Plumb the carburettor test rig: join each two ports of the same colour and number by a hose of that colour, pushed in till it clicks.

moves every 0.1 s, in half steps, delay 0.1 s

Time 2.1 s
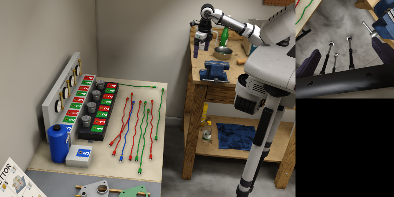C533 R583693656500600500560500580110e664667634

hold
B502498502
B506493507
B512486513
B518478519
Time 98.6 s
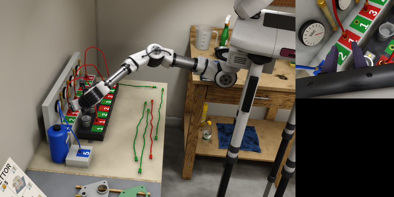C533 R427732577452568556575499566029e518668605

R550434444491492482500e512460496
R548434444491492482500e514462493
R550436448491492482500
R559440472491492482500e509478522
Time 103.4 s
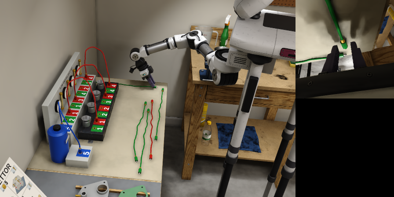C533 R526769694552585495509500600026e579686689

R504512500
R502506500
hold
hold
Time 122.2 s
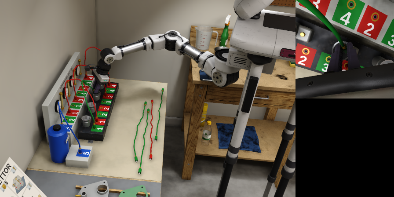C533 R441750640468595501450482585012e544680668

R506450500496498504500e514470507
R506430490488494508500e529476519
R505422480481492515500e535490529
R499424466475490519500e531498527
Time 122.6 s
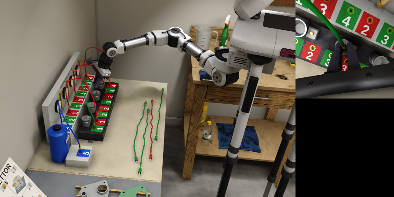C533 R442736638462592492448485584012e550675672

R490432450473488519500e519506517
R478450437475488519500e502518506
R467470433475490519500e488532498
R458502438475490519500e480554495
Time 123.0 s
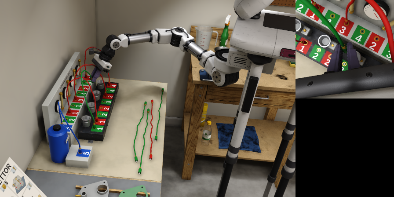C533 R437725625451582472443493582012e551678673

R450530444475490521500e476570491
R446548448475490521500e475584487
R446554454475492519500e473586479
R448554456483494515500
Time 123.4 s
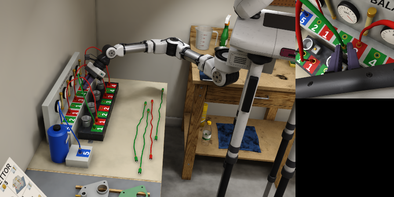C533 R427732615443569456438499578012e547690672

R450554458490496508500
R459542466
R473530475
R488514488
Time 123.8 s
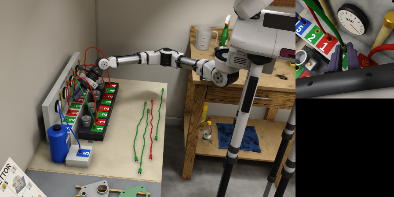C533 R417743607441563450436500576012e538704662

R496506496
hold
hold
hold
R500508502
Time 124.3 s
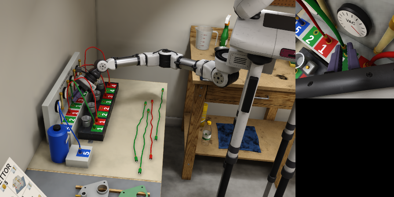C533 R416744606441563450436500577012e538704661

R500516502502500500500
R500520500
R500520498
R500530500502500498500
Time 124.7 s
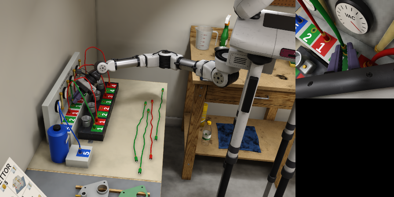C533 R416747606441564451436500577012e538705661

R498544500e492510490
R498550498504500496500
R496558498506500494500
R496558498
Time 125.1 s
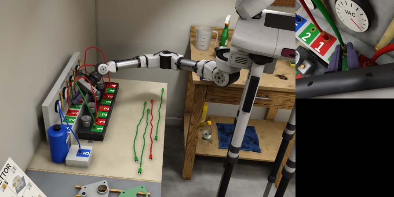C533 R416748606439562450436498577012e538707661

R496552500
R498524500504500492500
R500500502502500494500
R502496502
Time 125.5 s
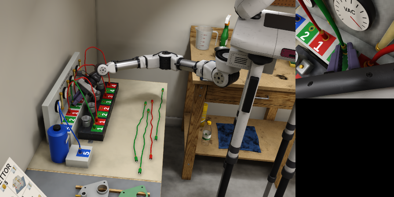C533 R416749606441564450436500577012e538707661

R502494502
hold
R502494502500500500500
R502494502500500500514
hold
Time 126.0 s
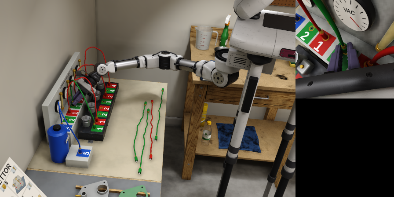C533 R416749606441564451436500577012e538706661

hold
R502494502
hold
hold
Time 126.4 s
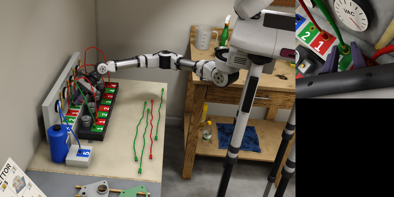C533 R417748606441564451436500577026e538706661

R514484511
R531468525
R546450540500500500503e540470548
R554442548500502498500e550462554
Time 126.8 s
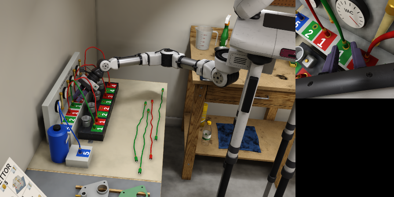C533 R421743610441564451436500577026e541705665

R560438550502508488500e548448548
R560438550503514478500
R560436550503518472500e533422527
R560438550503520468500e533418519
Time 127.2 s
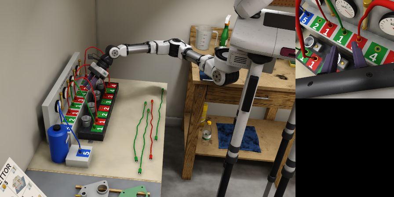C533 R434730621444571456442505582029e551693675

R560438550503522468500e533420513
R558442544503524470500e528428507
R561456524501526470500e526434503
R564474498501526470500e524440499
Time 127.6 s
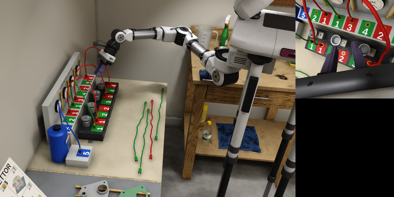C533 R449716630456584467462516591029e560673678

R563492478501526472500e516446493
R561506462501528474500e510454490
R556514454499528474500e502466488
R554516452499528474500e494490492
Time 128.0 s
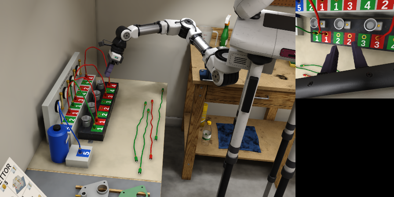C533 R460716625466591474483521596029e562665677

R550518452499530476500e488504494
R548520450497530476500e484512495
R548518448495530476500e484506493
R548520448495530478500
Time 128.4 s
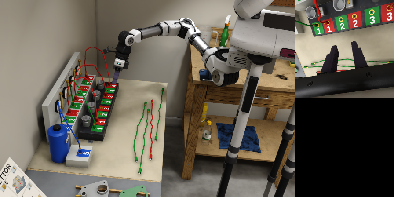C533 R472720612479596479512524596029e559664675

R548522448495532478500
R546524446495532478500e480514491
R544522446493532480500e480524495
R544524446491530480500e486512495
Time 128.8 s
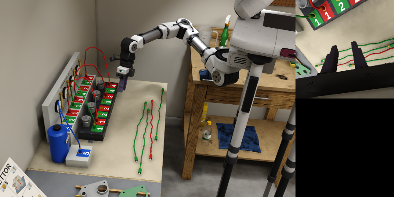C533 R482725600489597479538524589029e556666673

R544524448491532480500
R544524446491532482500
R542526446489532482500
R542526446487532482500
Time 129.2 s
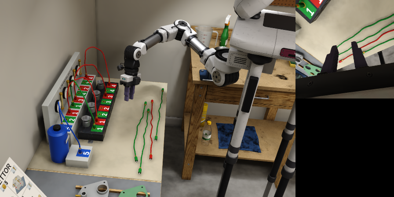C533 R492730589497596474561523575029e553667672

R542526446487530482500e490508494
R540526444487530482500e490506494
R540528444485530483500e492508496
R540528446483530483500e492516498
